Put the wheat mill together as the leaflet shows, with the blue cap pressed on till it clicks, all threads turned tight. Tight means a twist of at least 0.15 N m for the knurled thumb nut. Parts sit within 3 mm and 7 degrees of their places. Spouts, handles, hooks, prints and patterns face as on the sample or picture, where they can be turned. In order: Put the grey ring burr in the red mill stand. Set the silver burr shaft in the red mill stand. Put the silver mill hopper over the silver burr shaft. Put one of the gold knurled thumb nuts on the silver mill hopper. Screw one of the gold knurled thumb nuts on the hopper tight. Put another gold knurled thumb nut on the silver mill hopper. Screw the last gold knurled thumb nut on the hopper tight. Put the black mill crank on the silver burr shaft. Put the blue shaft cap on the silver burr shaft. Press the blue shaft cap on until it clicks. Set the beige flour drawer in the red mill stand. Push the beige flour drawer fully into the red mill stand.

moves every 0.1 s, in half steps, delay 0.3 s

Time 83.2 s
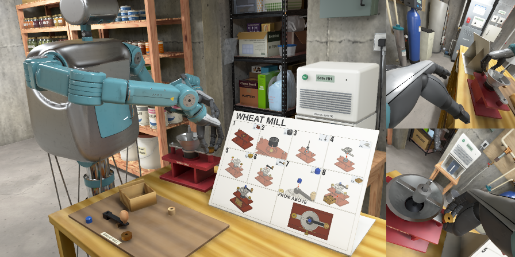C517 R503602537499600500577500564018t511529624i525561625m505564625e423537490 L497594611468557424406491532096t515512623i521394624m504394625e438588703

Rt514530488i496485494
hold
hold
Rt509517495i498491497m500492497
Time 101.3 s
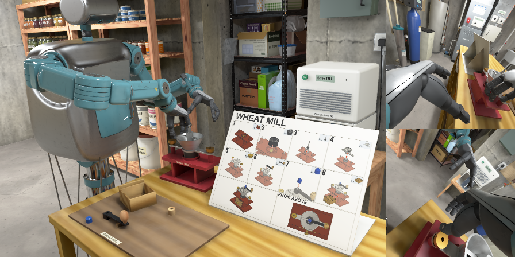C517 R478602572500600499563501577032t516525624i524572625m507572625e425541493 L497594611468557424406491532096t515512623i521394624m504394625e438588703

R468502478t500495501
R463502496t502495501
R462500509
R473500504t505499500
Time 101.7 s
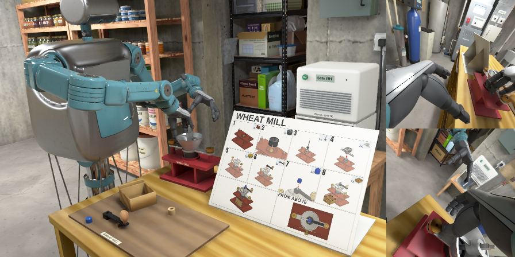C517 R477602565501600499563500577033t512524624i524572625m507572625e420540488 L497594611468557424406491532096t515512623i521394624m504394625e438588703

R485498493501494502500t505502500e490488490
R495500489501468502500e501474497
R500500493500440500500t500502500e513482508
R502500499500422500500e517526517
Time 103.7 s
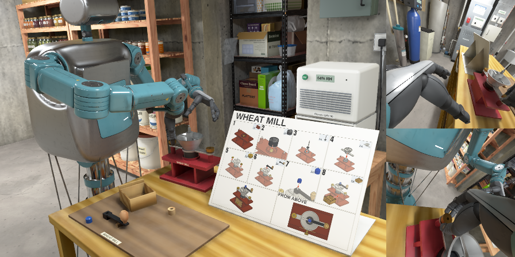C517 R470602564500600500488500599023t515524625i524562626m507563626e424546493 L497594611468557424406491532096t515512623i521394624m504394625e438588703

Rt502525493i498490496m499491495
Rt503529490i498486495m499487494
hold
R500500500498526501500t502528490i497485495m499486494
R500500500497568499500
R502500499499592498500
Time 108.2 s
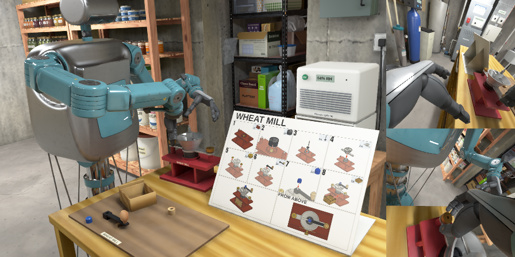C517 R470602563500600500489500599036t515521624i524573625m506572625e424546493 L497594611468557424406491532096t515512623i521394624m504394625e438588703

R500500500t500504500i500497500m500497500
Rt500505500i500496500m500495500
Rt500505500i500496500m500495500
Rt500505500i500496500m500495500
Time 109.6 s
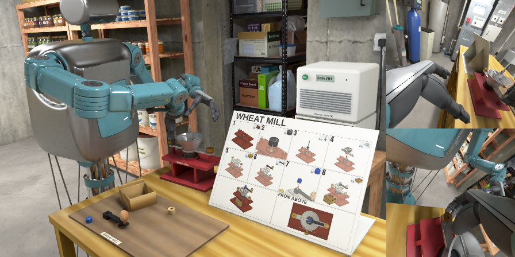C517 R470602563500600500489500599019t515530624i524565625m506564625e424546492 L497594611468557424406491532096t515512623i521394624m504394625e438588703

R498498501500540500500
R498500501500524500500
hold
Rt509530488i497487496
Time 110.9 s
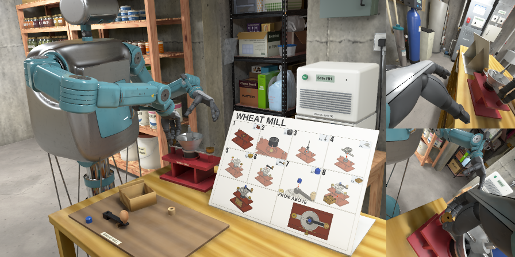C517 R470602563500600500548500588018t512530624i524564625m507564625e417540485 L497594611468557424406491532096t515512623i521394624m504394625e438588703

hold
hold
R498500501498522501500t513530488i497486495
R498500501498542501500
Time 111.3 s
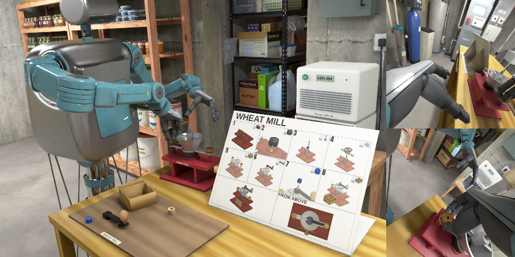C517 R470602563500600500557500582018t511530624i524564625m507563625e417540485 L497594611468557424406491532096t515512623i521394624m504394625e438588703

R499500503500546500500
R499500503500538500500
R499500503500524500500t514531487
hold
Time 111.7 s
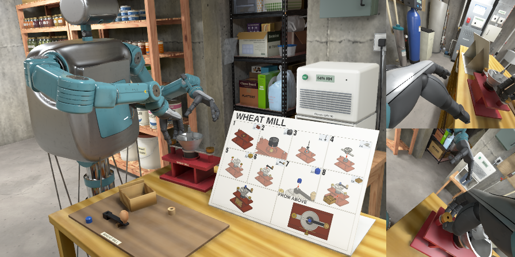C517 R470602563500600499573501568018t511530624i524564625m507563625e416541485 L497594611468557424406491532096t515512623i521394624m504394625e438588703

hold
hold
Rt505516495i499493498m499492497
R500498500t499500500i500499500m500499500
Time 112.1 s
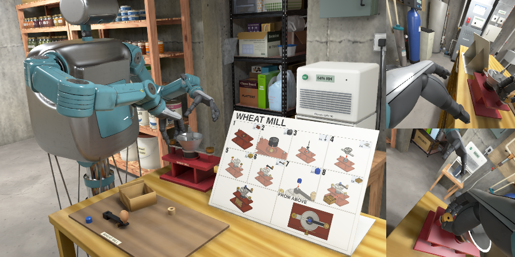C517 R470602563500600500580501561019t515529624i523563625m507563625e416543485 L497594611468557424406491532096t515512623i521394624m504394625e438588703

Rt500499500i500501500m500501500
Rt500499500i500502500m500501500
R502500499t501499500i500502500m500502500
Rt501498500i500503500m500502500
Rt501493500i500508500m500507500
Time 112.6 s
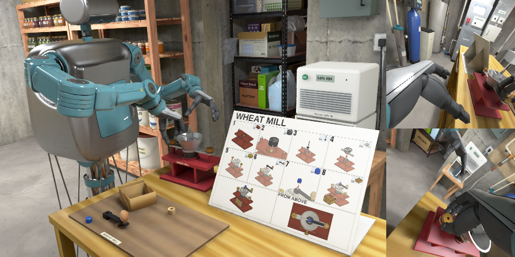C517 R470602563500600500580501560024t514527624i524565625m507566626e416543485 L497594611468557424406491532096t515512623i521394624m504394625e438588703

hold
Rt500497500i500503500
hold
hold
hold
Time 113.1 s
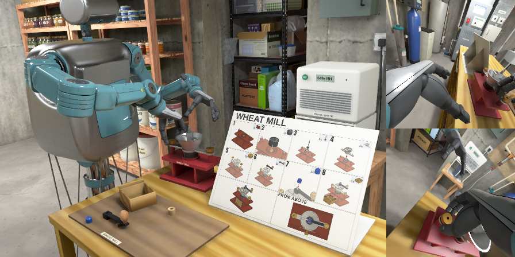C517 R470602563500600500580501560037t515521625i524573625m507572626e416543485 L497594611468557424406491532096t515512623i521394624m504394625e438588703

R500486500e502486499
R496474498e499476496
R485464489
R467464477500498500500
R447476454502496499500
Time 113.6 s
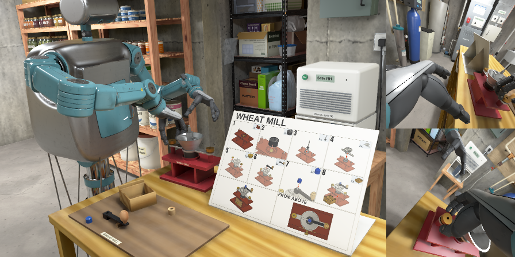C517 R470600563500600499580501560036t515521625i524572625m507573626e417540485 L497594611468557424406491532096t515512623i521394624m504394625e438588703

R430494437502494499500
R423510424502494499500
R425518420502494499500
R432524418502494499500
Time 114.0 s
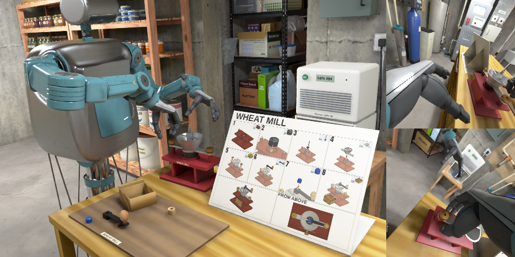C517 R462594557500600500579500562036t515521625i524572625m507573626e404537477 L497594611468557424406491532096t515512623i521394624m504394625e438588703

R436528415502494499500
R440530413502494499500
R445534409500494500500
R449536409499494498500
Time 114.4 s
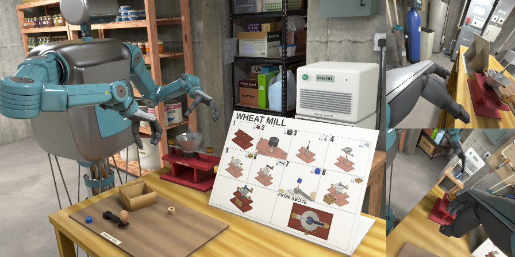C517 R447598540502600501576498565036t515521625i524572625m507573626e377538470 L497594611468557424406491532096t515512623i521394624m504394625e438588703

R454538408499494498500
R457538406500494500500
R460540404500494500500
R465542403500494500500
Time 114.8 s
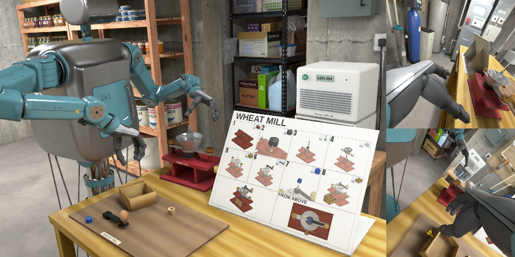C517 R436605521503600502573496568036t515521625i524572625m507573626e355537471 L497594611468557424406491532096t515512623i521394624m504394625e438588703

R468542405499494498500
R476542412499494498500
R481542423500494500500
R489536449
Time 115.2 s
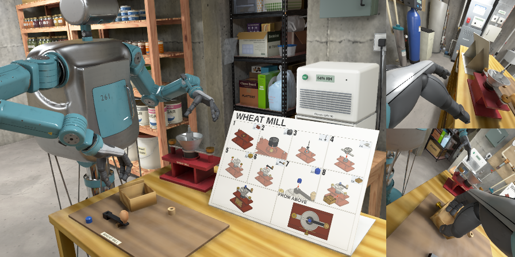C517 R428614501503600503571495570036t515521625i524572625m507573626e347536474 L497594611468557424406491532096t515512623i521394624m504394625e438588703

R495528475
R499516491497498499500
hold
hold
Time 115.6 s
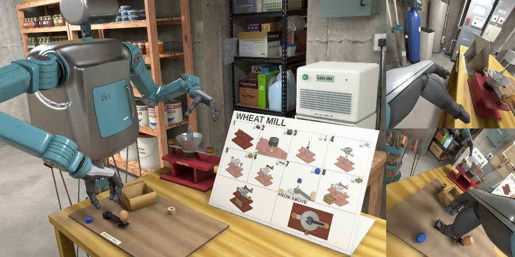C517 R424622488504600504569495572036t515521625i524572625m507573626e349538473 L497594611468557424406491532096t515512623i521394624m504394625e438588703

hold
R501512502
R501526504501500502500
R501532504
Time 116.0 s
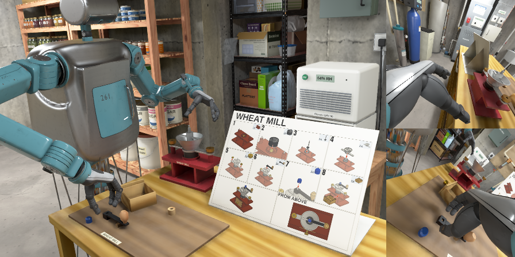C517 R424623487504600503568495573036t515521625i524572625m507573626e349538473 L497594611468557424406491532096t515512623i521394624m504394625e438588703

R501530502e518504495
R500518500
hold
hold
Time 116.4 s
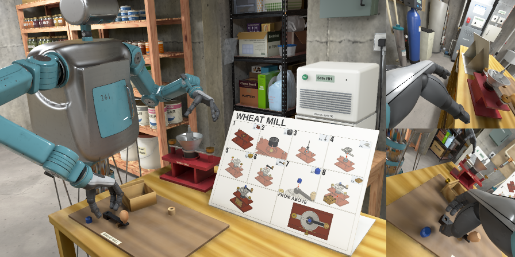C517 R424628488503600503568495573036t515521625i524572625m507573626e352539472 L497594611468557424406491532096t515512623i521394624m504394625e438588703

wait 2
Rt500507500i500496500m500494499
hold
Rt500506500i500496500m500494500
Rt500505500i500496500m500495500
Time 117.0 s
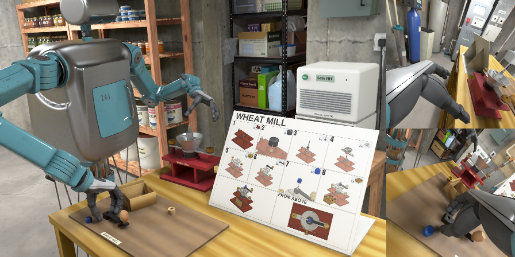C517 R424629488503600503568495573034t515522625i524571625m507571626e353539472 L497594611468557424406491532096t515512623i521394624m504394625e438588703

Rt500505500i500496500m500495500
Rt500504500i500496500m500495500
Rt500505500i500496500m500495500
Rt500500499i500496500m500500499
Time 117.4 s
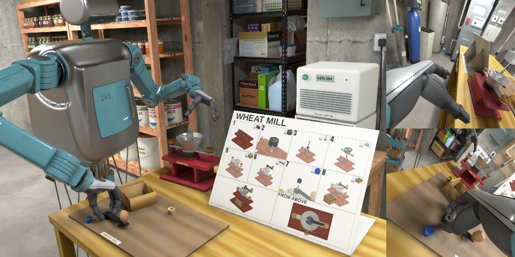C517 R424629488503600503568495573020t515530625i524565625m507564625e353539472 L497594611468557424406491532096t515512623i521394624m504394625e438588703

R500502500t500502499i500499500m500498499
Rt501511497i499497499m499494498
Rt502520494i498493497m499490496
Rt503526491i498490496m499488495
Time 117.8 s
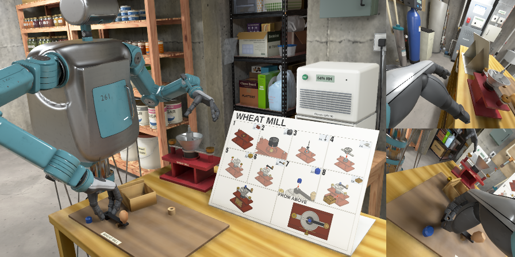C517 R424629488503600503568495573018t515530625i524562626m507563625e353539472 L497594611468557424406491532096t515512623i521394624m504394625e438588703

R500492500t502524491i499489496
R500480500
R510462508m499488495
R523444523502498499500
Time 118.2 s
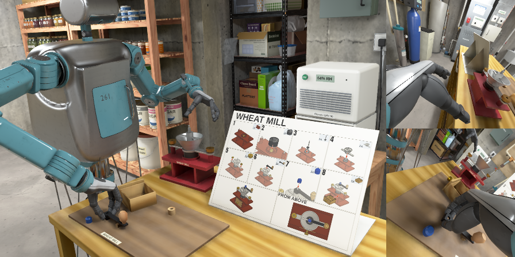C517 R424629488503600503568496573014t515533624i524562625m506562625e353539472 L497594611468557424406491532096t515512623i521394624m504394625e438588703

R540430540
R554424553501498497500
R561424560
R562426562502498499500
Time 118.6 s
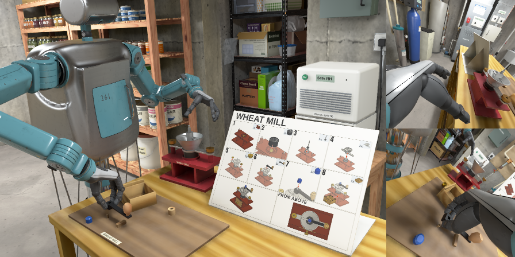C517 R429619492504600504568495574014t515533624i524562625m506562626e351537472 L497594611468557424406491532096t515512623i521394624m504394625e438588703

R563428563502496499500e555482489
R565432567e564482490
R567434568500498500500e572480492
R567438568
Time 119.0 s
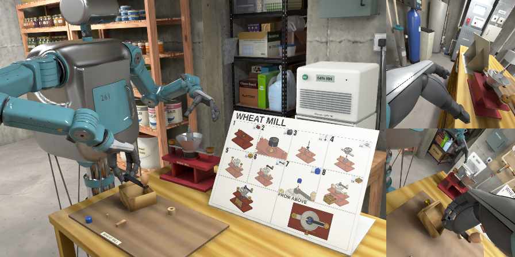C517 R442603505504600504566494575014t515533624i524562625m506562626e359535470 L497594611468557424406491532096t515512623i521394624m504394625e438588703

R569440569500498500500
R571442570
R572446572502498499500
R572450572502498499500e595470522
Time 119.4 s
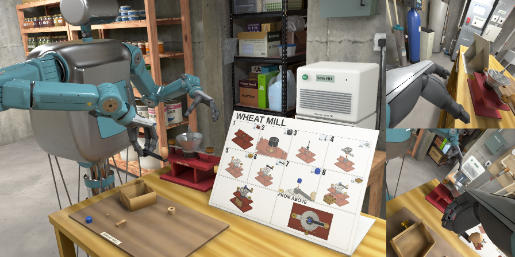C517 R456590519504600504565494576014t515533624i524562625m506562626e375531469 L497594611468557424406491532096t515512623i521394624m504394625e439588703

R576456574500498500500e599464531
R577462576500498500500e597468538
R576472574499498498500e594480544
R571490570499498498500e586490547
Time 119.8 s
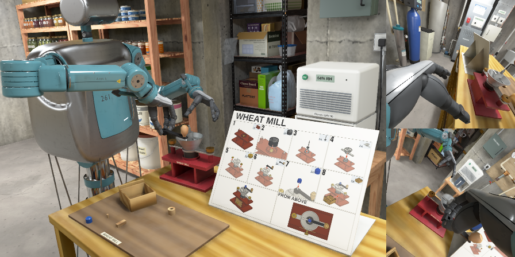C517 R471580534503600504564495577014t515533624i524562625m506562626e396524474 L497594611468557424406491532096t515512623i521394624m504394625e439588703

R555504555e568494543
R532516532500498500500e540504526
R512516511
R501510502
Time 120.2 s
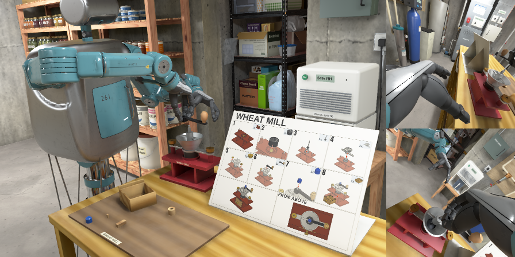C517 R485577548503600504563495578014t515533624i524562625m506562626e414521483 L497594611468557424406491532096t515512623i521394624m504394625e438588703

hold
R500500500
hold
R500500500499500498500
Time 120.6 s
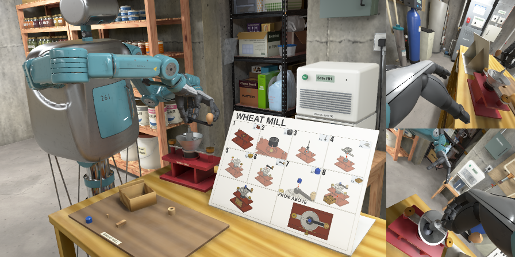C517 R487579550503600504562495578014t515533624i524562625m506562626e416522485 L497594611468557424406491532096t515512623i521394624m504394625e438588703

R498504501495502493500
R497508502489504488500
R495512503488506486500
R497512502490504490500
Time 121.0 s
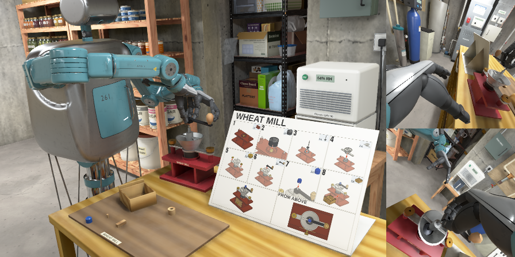C517 R487579550505600503563495578014t515533624i524562625m506562626e416522485 L497594611468557424406491532096t515512623i521394624m504394625e438588703

R498516501495502493500
R500520500
R498522501
R500520500
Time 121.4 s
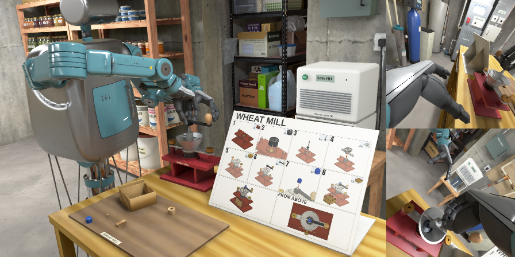C517 R486582550512599496565495576014t515533624i524562625m506562626e415520485 L497594611468557424406491532096t515512623i521394624m504394625e438588703

R500518500498496501500
R499516498498494501500
R500510500
R500504500
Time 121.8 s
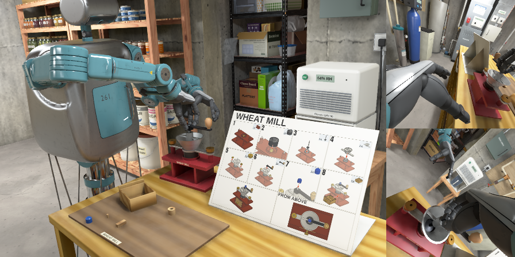C517 R486586550512599496564495577014t515533624i524562625m506562626e416522485 L497594611468557424406491532096t515512623i521394624m504394625e438588703

hold
hold
hold
Rt501513496i499494498m500493497
Rt500501500i500499500m500499500
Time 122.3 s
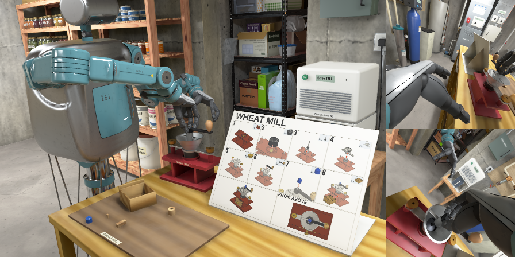C517 R486588550512599496563496578014t515533624i524562625m506562626e416523485 L497594611468557424406491532096t515512623i521394624m504394625e438588703

Rt500499500i500501500m500501500
R500500500t500499500i500502500m500502500
Rt500499500i500502500m500502500
Rt500498500i500503500m500503500
Rt501492499i500507500m500506499
Ri500505500
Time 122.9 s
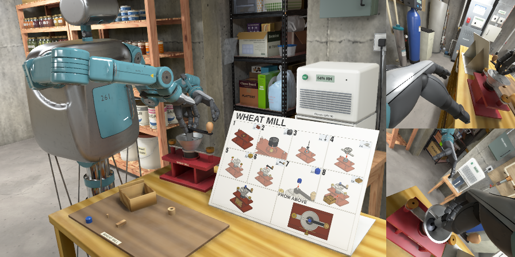C517 R486588550512599496563496578019t514530625i524564625m506564626e416523485 L497594611468557424406491532096t515512623i521394624m504394625e438588703

Rt500495500
hold
hold
Ri499500500
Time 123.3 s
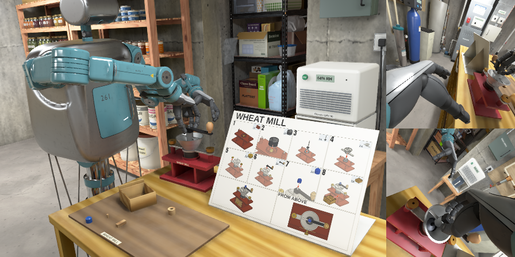C517 R486588550512599496563496578032t515523624i524570625m506570625e416523485 L497594611468557424406491532096t515512623i521394624m504394625e438588703

Rt500501500
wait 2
R500488500
R499472498e494482499
R498454497e492474498
R490448492502500499500e480474492
R469460476e460486477
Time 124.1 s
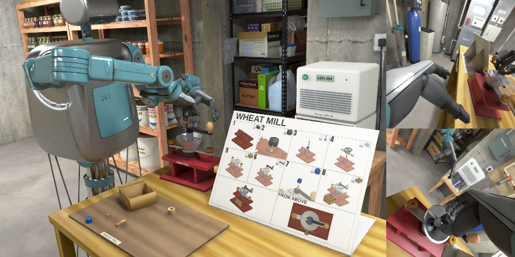C517 R486585550512599496563496578032t515523624i523570625m506570625e416521485 L497594611468557424406491532096t515512623i521394624m504394625e438588703

R446482457503500501500e439496464
R429508442
R422526437502500503500
R421538435502500503500
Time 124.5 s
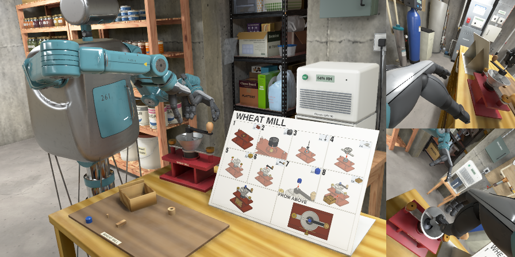C517 R480577545513599497563495578032t515523624i523570625m506570625e408518480 L497594611468557424406491532096t515512623i521394624m504394625e438588703

R424542436
R424544436501502502500
R424546436502502503500e401528483
R427548436e401528491
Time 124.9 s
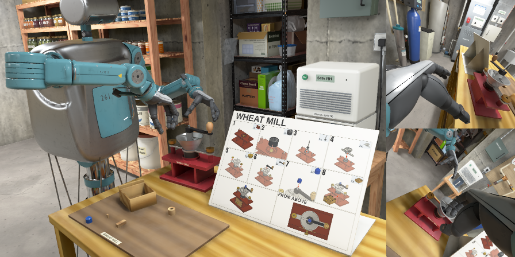C517 R464584532512599498563494578032t515523624i523570625m506570625e388524472 L497594611468557424406491532096t515512623i521394624m504394625e438588703

R428548435502500503500e404528498
R428548435502500503500e409524505
R428548435502500503500
R430548434502500503500
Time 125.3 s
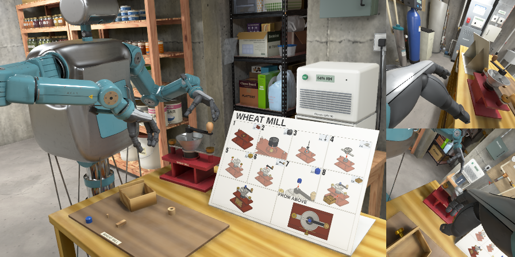C517 R448594519510599500564494577032t515523624i523570625m506570625e367531469 L497594611468557424406491532096t515512623i521394624m504394625e438588703

R429548432502500503500
R431550431502500503500
R432550433502500503500
R432550433
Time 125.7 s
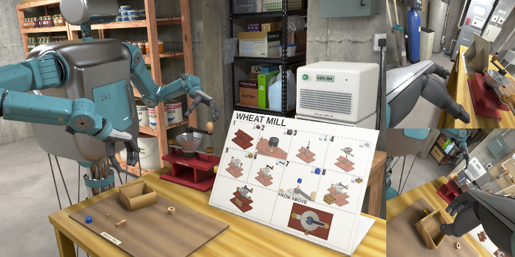C517 R433604505509600502564493576032t515523624i523570625m506570625e350535473 L497594611468557424406491532096t515512623i521394624m504394625e438588703

R432552433501500504500
R440552437501500504500
R451550446502500503500
R469542466
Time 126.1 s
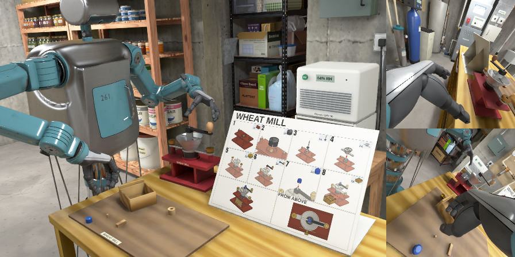C517 R419614491507600504564493576032t515523624i523570625m506570625e340536476 L497594611468557424406491532096t515512623i521394624m504394625e438588703

R484530484
R495516496498500501500
R499506498
hold
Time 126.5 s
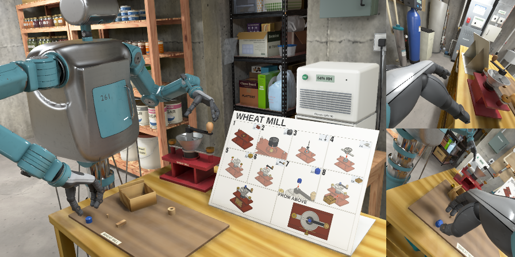C517 R412623483505600505565492576032t515523624i523570625m506570625e340536476 L497594611468557424406491532096t515512623i521394624m504394625e438588703

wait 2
R503510501t500501500i500501500
R503522501501500502500t501507499i500498500m500497500
R501528502t500502500i500499500m500498500
R501524502t500505499i500498500m500498500
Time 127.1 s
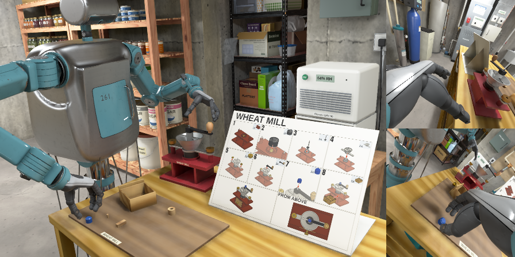C517 R411624483505600505565493576032t515524624i523570625m506570625e341536476 L497594611468557424406491532096t515512623i521394624m504394625e438588703

R500514500t499498500
hold
hold
R500500500
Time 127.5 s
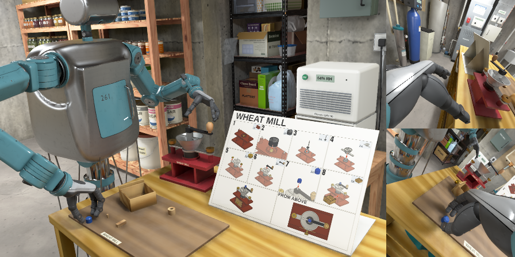C517 R412629483504600505565493576025t515528624i523568625m506568625e345537474 L497594611468557424406491532096t515512623i521394624m504394625e438588703

Rm500501500
Rt500504500i500496500m500496500
hold
Ri500496500m500496500
Rt500503500i500496500m500496500
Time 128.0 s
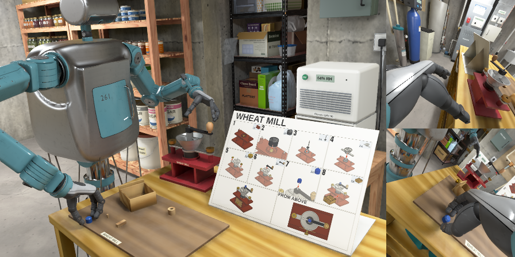C517 R412629483504600505565493576026t515526624i523567625m506567625e345537474 L497594611468557424406491532096t515512623i521394624m504394625e438588703

Rt500503500i500496500m500496500
Rt500503500i500496500m500496500
Rt500503500i500496500m500496500
Rt500499500i500496500m500495500
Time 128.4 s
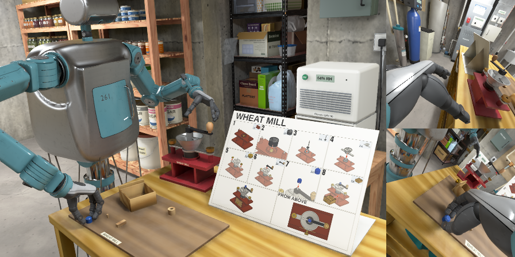C517 R412629483504600505565493576016t515531624i523562625m506562625e345537474 L497594611468557424406491532096t515512623i521394624m504394625e438588703

Rt500501500i500499500m500499500
Rt501508498i500498499m500498499
Rt501514496i499497498m500497497
Rt501515495i499495498m500495497
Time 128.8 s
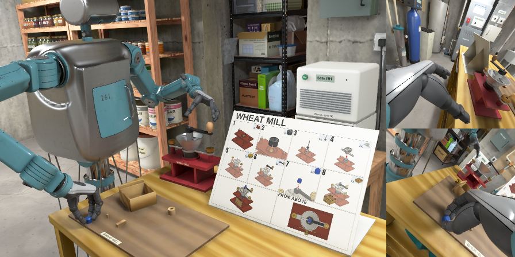C517 R412629483504600505565493576013t515530624i524558625m506558626e345537474 L497594611468557424406491532096t515512623i521394624m504394625e438588703

R500494500t501513496i499493498m500494497
R501480502
R510462508
R525446522
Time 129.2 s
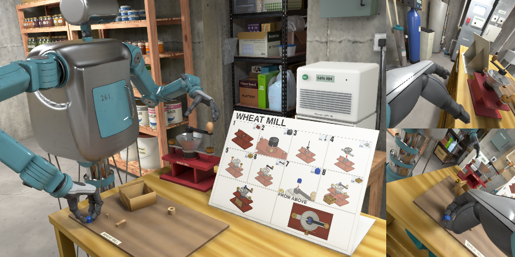C517 R412629483504600505565493576010t515534623i524559625m506559625e344537474 L497594611468557424406491532096t515512623i521394624m504394625e438588703

R543438538
R560436551
R569438562499500498500
R573440564
